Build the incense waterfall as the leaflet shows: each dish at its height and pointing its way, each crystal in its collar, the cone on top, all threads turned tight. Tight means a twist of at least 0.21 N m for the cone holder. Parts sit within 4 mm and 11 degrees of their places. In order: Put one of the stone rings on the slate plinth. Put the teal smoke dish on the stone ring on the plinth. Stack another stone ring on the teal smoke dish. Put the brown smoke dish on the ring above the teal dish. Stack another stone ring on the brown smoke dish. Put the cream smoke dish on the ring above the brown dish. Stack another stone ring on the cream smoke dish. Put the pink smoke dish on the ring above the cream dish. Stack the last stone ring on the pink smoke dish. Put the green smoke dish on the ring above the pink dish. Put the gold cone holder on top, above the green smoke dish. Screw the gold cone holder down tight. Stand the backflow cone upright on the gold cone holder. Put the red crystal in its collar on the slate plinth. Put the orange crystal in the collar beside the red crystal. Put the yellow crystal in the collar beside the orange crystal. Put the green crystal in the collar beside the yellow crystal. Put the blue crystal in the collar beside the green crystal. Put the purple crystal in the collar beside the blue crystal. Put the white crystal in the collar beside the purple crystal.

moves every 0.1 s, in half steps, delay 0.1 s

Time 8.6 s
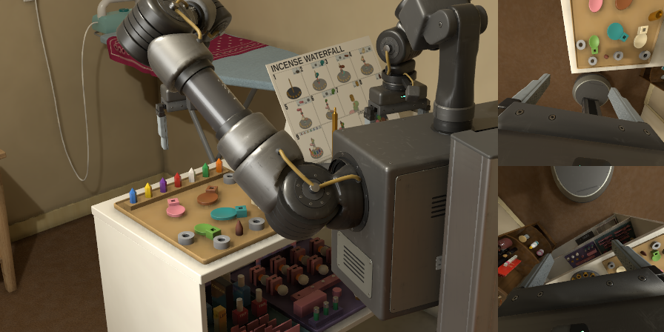C524 R574666637500600500407500463110e632566635 L468662641500600500593500537110e460585579

hold
R500498500 L500498500
R500490500e500490500 L500490500e500490500
R500480500e500478500 L500480500e500480500
R501468498e500466500 L500466500e500466500
R501458498e500458500 L501458498e500458500
R500448500e501452498 L501448498e501450498
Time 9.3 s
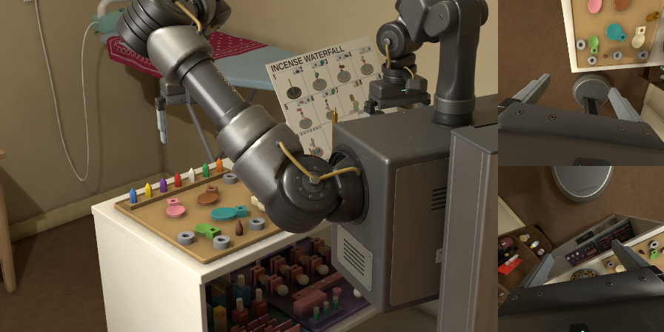C524 R574662637500600500407500463110e632563635 L468658642500600500593500538110e461582579

R500440500e504448495 L501440498e504446498
R500442500e504450495 L500442500e504448498
R500450500e501452498 L500450500e500452500
R500452500e500452500 L500452500e500454500
R500456500e499454502 L500456500e499454502
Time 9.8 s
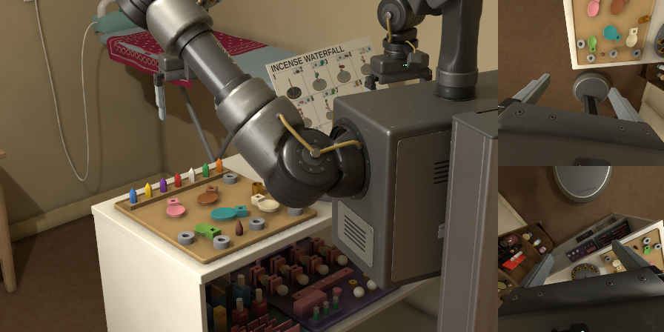C524 R574649637500600500407500463110e633551635 L468645641500600500593500538110e461570579

R500452500e500454500 L500452500e500452500
R501456498e499454502 L500454500e500454500
R501452498e500454500 L500452500e500454500
R500454500e500454500 L500454500e500454500
R500454500e500454500 L500456500e500454500
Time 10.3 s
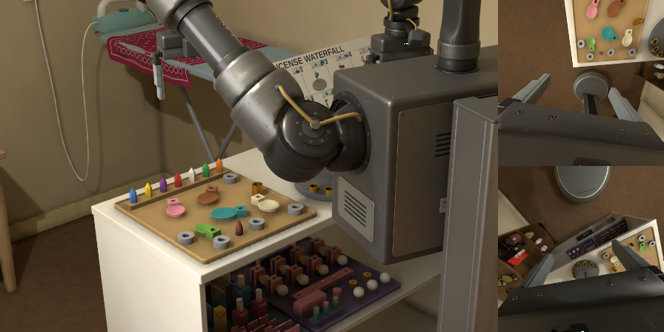C524 R574637637500600500407500463110e633538635 L468633641500600500593500538110e461557579

R500454500e500454500 L500454500e500454500
R500454500e499454502 L500454500e500454500
R500452500e500452500 L500452500e500452500
R500452500e500452500 L501452498e500452500
R500452500e500452500 L501452498e500452500
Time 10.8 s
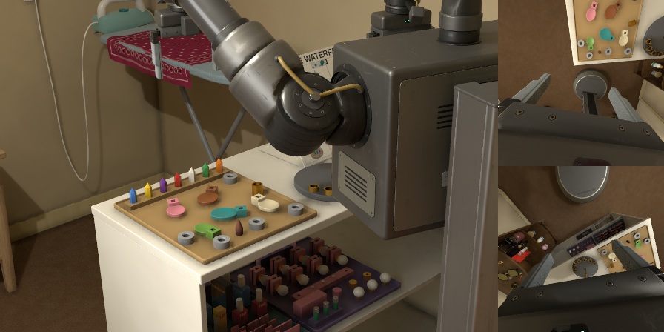C524 R574627638500600500407500463110e633529635 L468623642500600500593500538110e461548579

R500454500e499452502 L500452500e500452500
R500452500e500452500 L500452500e500452500
R501454498e500452500 L500452500e500454500
R500454500e500454500 L500454500e500454500
R501454498e500454500 L500454500e500454500
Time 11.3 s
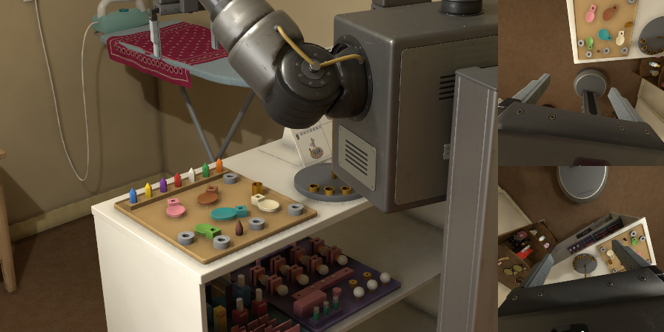C524 R574616637500600500407500463110e633518635 L468612641500600500593500538110e461537579

R500454500e500454500 L500454500e500454500
R500458500e497456503 L500458500e497456500
R500468500e494458508 L500466500e493460502
R500478500e495470506 L500478500e494472500
hold
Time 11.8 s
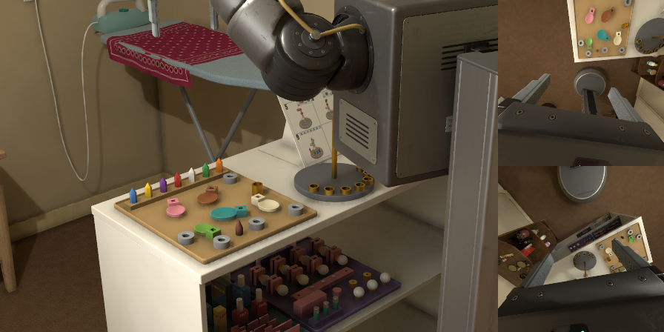C524 R574607637500600500407500463110e633508635 L468602641500600500593500538110e461526579

hold
hold
hold
L501498498
hold
B500500502
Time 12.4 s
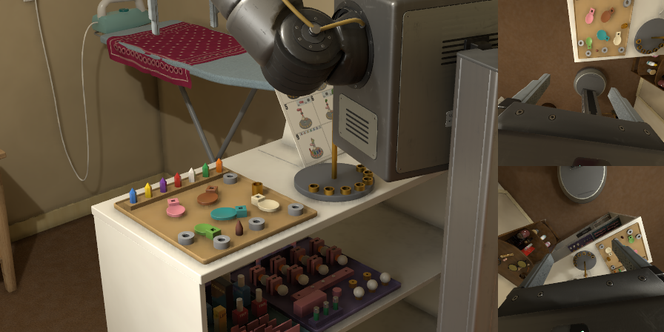C524 R574606638500600500407500463110e632506636 L468602641500600500593500538110e460525579

B500500508
B500500517
B500500526
L497500497 B500500535
L495500496 B500500544
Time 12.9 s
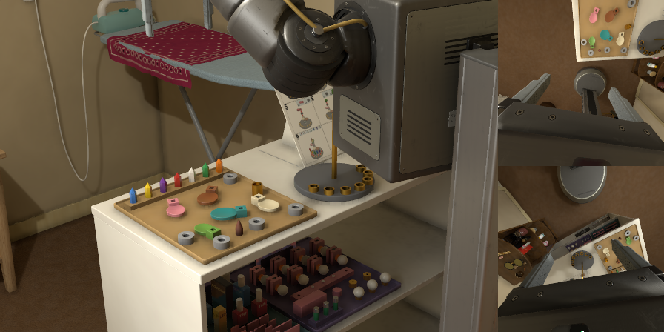C524 R570606637500600500409500459110e628506637 L464602637500600500591500541110e459525574

B500500552
B500500559
R498500499 L500498497 B500500565
B500500572
B500500577
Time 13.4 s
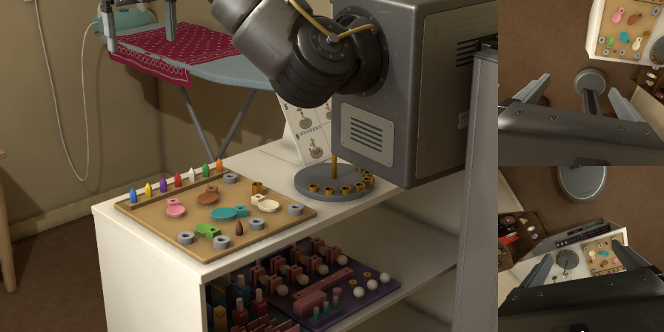C524 R550606632500600500420500440110e604506645 L446602608500600500580500560110e455525542

L500500497 B500500581
R500498497 B500500583
B500500586
B500500587
R501500498 L501498498 B500500588
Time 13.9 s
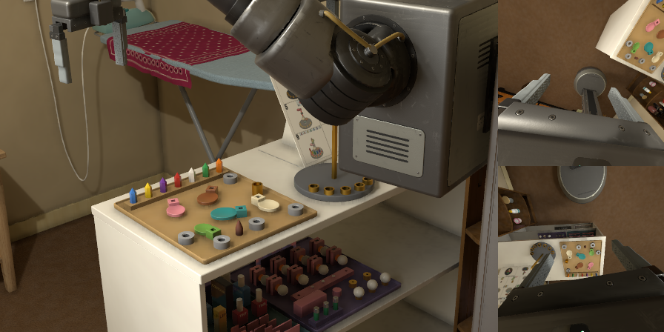C524 R527606619500600500438500421110e579506646 L433602569500600500562500579110e458525511

B500500587
B500500585
B500500582
B500500578
B500500573
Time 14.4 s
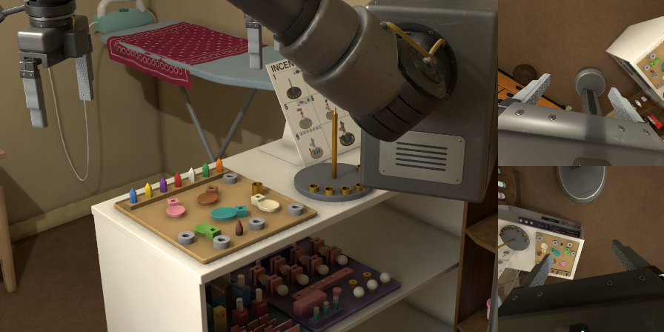C524 R506606597500600500465500406110e547506639 L432602521500600500535500594110e473525474

B500500568
B500500562
L500500503 B500500554
B500500547
B500500539
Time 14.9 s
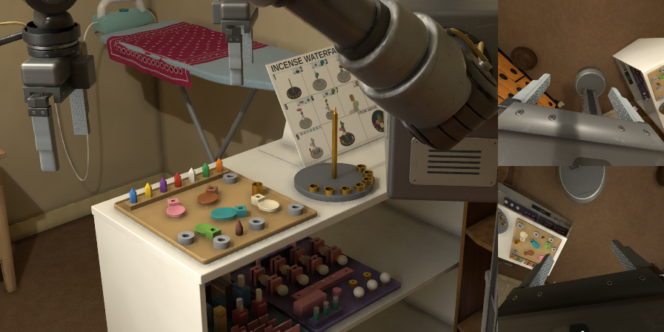C524 R495606577500600500488500401110e526506628 L441602486500600500512500599110e492525450

R502500504 B500500530
L499498504 B500500521
B500500511
R499498504 L500500506
hold
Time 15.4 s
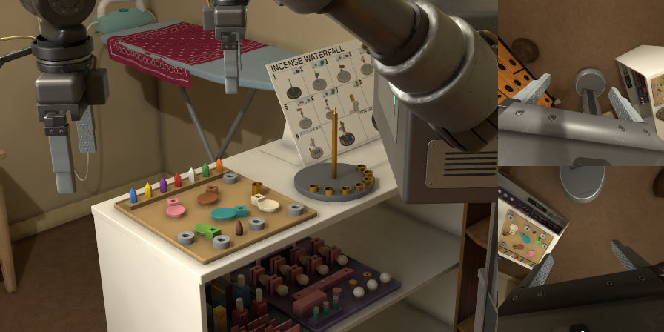C524 R493606568500600500498500400110e517506622 L447602472500600500502500600110e501525441

R500500503 L500500503
hold
R501500498
hold
hold
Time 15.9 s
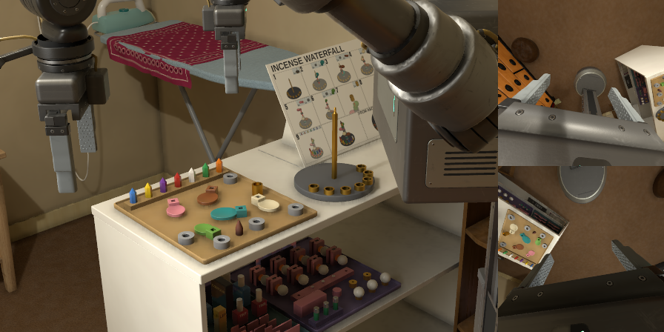C524 R493606569500600500498500400110e517506622 L447602473500600500502500600110e501525442

hold
R497518516500508497500
R491540532500520494491
R483572557498536487500
R476594574496548483481
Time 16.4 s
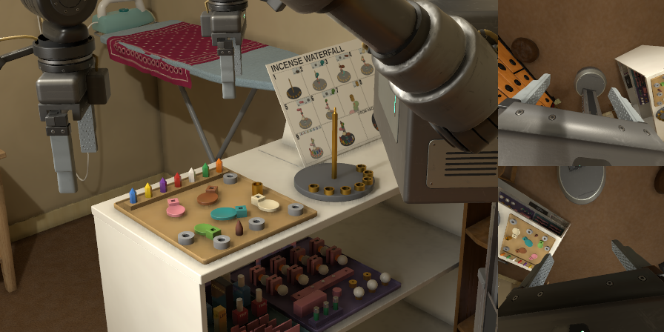C524 R492610572503600500490500401104e515508624 L447602473500600500502500600110e501525442

R473608585494558479500e424604596
R473610587491564479490e430628616
R474610586488568480500e447648633
R473612585487570481490e471654636
R473612582486570483500e497654631
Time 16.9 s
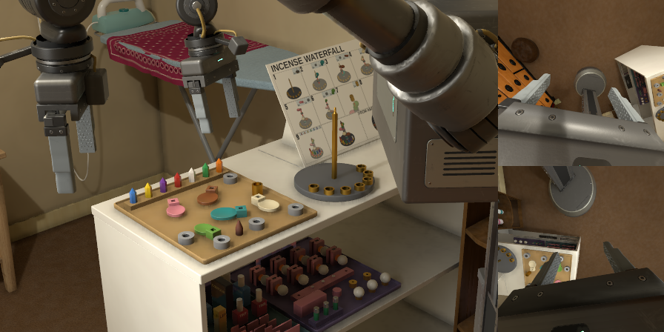C524 R485635591517598488444500417074e500532646 L447602473500600500502500600110e501525441

R471610580483572483491e521646623
R471608580480574486500
R468610581478576489491
R467610579475576492500
R464608580475576495500
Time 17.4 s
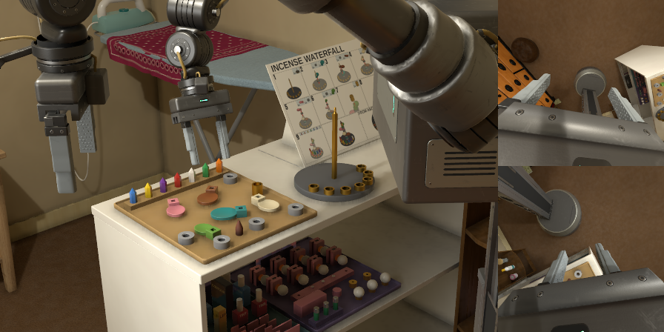C524 R478662610515592463407500464053e505566674 L447602473500600500502500600110e501525441

R461608580474576496500
R457608582475574502500
R456606583475572505500
R454606585475572508500
R455606587478568510500
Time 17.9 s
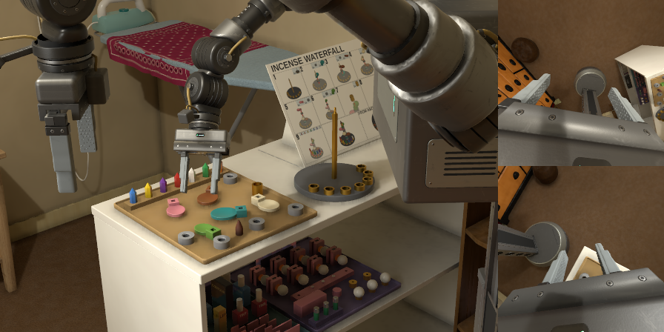C524 R470688630488582444403501523053e522589689 L447602473500600500502500600110e501525441

R455606587480566512500
R457598582484558513500
R462588573486550514500
R469564552490536512500
R478542532492524509500
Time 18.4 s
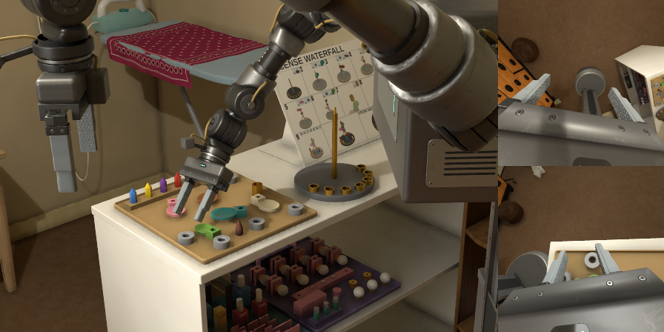C524 R461711650455572447424501565053e530608690 L447602473500600500502500600110e501525442

R484518513
hold
hold
hold
hold
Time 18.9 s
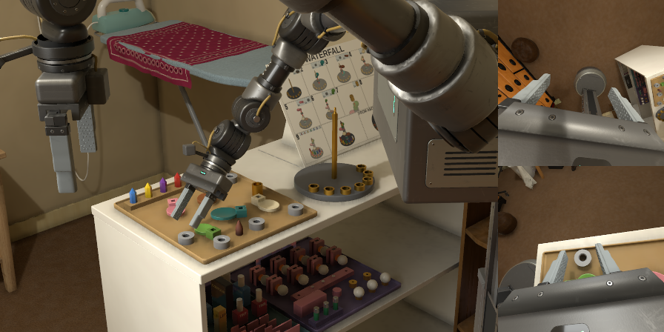C524 R459715653450570449429500570053e531614689 L447602473500600500502500600110e501525442

hold
R500500500
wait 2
R501512498
R504528498500502500500
R505542497
R504544498
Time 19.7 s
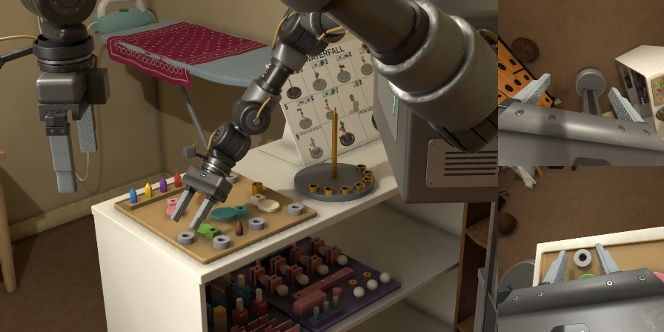C524 R459717653449569449429500570053e531615688 L447602473500600500502500600110e501525442

R501536498
R502526501500500500460
R500514500500500500460
R500506500500500500460
R501500498500500500460
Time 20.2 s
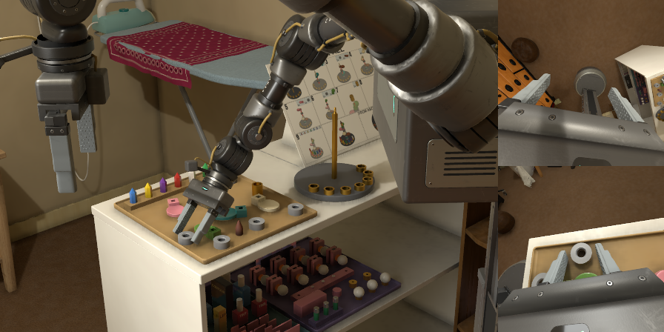C524 R459725652449569449429500571047e529622684 L447602473500600500502500600110e501525442

R501500498500500500463
hold
R500498500
R502482501500502500500
R506464505500506500500
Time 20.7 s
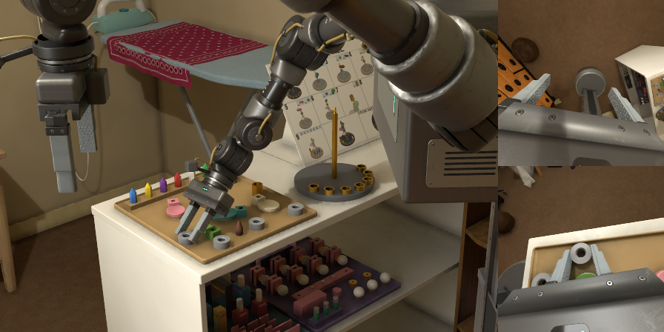C524 R459725652449569449429500571036e529622684 L447602473500600500502500600110e501525442

R522452521502516501500
R541448535500528500500
R564444557500544500500
R581438571500558500500
R592438580500568500500
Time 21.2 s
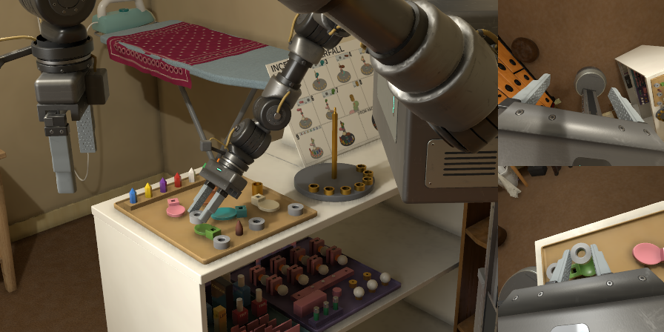C524 R468714660439570462447500585036e540612693 L447602473500600500502500600110e501525442

R593436582499572502500
R593438582499574502500
R598440586499578502500
R601442585500580500500
R604444588500582500500
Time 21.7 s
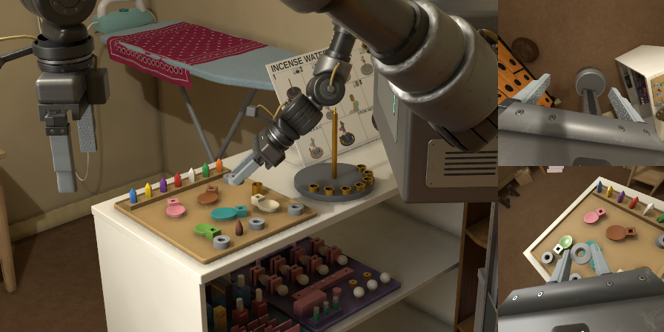C524 R490699680428570503504500600036e562598701 L447602473500600500502500600110e501525442

R605444586500582500500
R606444585500580500500
R608444583500578500500e548452499
R608444583500578500500e556446495
R610442583500576500500
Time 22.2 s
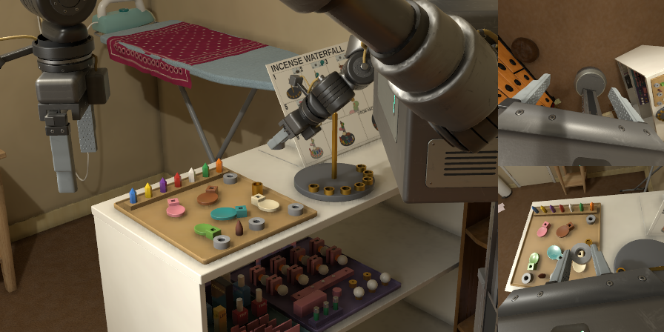C524 R515685700445570545564500577036e574585702 L447602473500600500502500600110e501525442

R611444579501572498500
R602448571501562498500e539422485
R589456562501552498500
R566468548501538498500
R546478536501524498500
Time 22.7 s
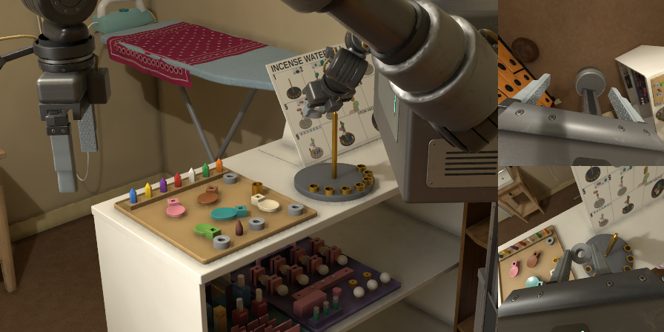C524 R540672717475569568594500534036e587566698 L447602473500600500502500600110e501525442

R526492519500512500500
R512498508498506499500
hold
hold
hold
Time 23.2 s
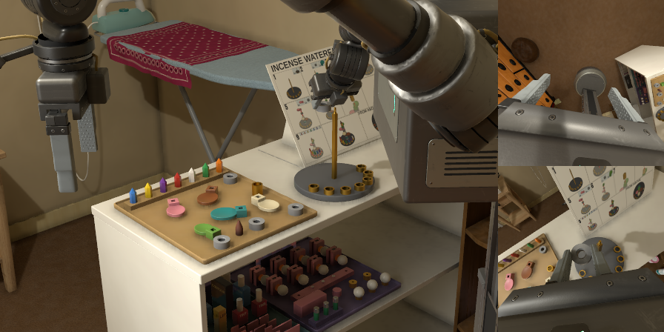C524 R543671719480570569596500528036e587565698 L447602473500600500502500600110e501525442

hold
R500500500
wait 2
R512500513
R525498529
R541498545
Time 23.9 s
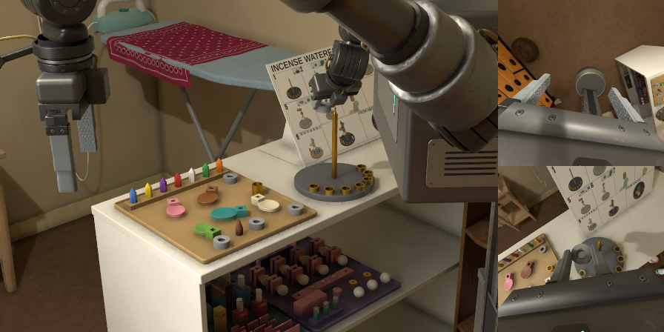C524 R543671720480570569596500528036e587564698 L447602473500600500502500600110e501525442

R544500547
R532514533497500500500
R517526517
R503536505
R499540502
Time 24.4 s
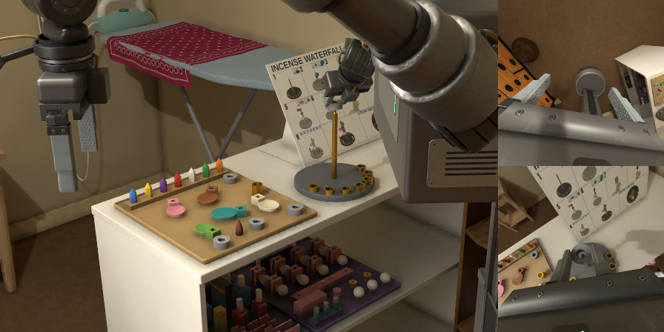C524 R551673728480571568596500528036e590562697 L447602473500600500502500600110e501525442

R498552499
R501566498
R501582498
R500594500
R498600499
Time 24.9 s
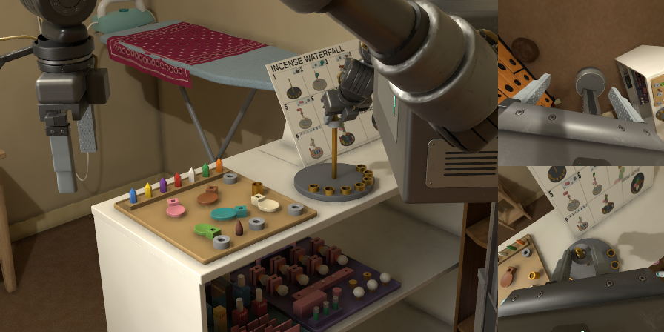C524 R551687728480571568596500528036e582574700 L447602473500600500502500600110e501525442

R500600500
R500596500
R501594498
R501584498
R501574498
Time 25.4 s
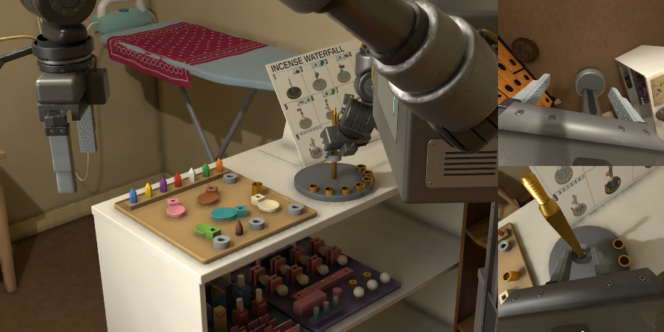C524 R551710729480570568596500528036e569595701 L447602473500600500502500600110e501525442

R500552500
R498534499e478534492
hold
R498506499
R500504500500500500500
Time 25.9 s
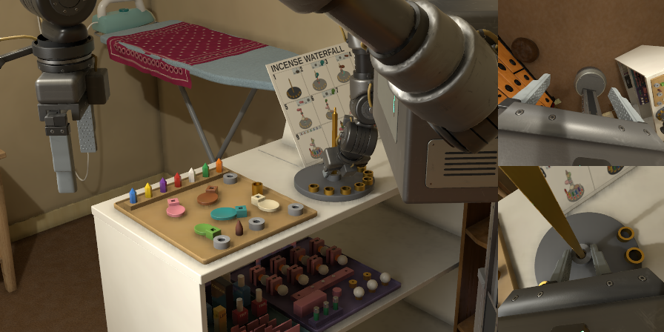C524 R551721728480570568596500528036e563606699 L447602473500600500502500600110e501525442

hold
hold
R500504500500500500517
hold
hold
hold
